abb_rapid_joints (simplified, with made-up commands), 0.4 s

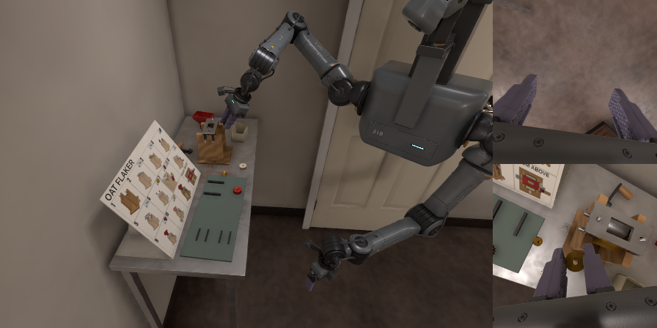R joints 16 124 -16 123 -68 0 -44, 374 -572 1072, 30 -38 -87, -33 -90 28, 25. L joints 14 -9 -24 76 -24 -90 122, 460 -9 655, 2 -4 -100, -95 30 -3, 94. Torso joints 353. Base. Camera 1025 130 1623, -58 -52 -63, -67 74 0
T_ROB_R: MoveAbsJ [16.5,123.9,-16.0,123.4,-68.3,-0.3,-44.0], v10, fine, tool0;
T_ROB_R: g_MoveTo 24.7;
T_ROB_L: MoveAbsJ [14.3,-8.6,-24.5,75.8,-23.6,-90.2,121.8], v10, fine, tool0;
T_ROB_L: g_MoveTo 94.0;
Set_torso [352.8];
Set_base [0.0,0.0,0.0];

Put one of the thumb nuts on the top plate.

T_ROB_R: MoveAbsJ [18.0,119.3,-20.0,114.3,-66.5,-6.4,-26.8], v200, fine, tool0;
T_ROB_R: g_MoveTo 12.0;
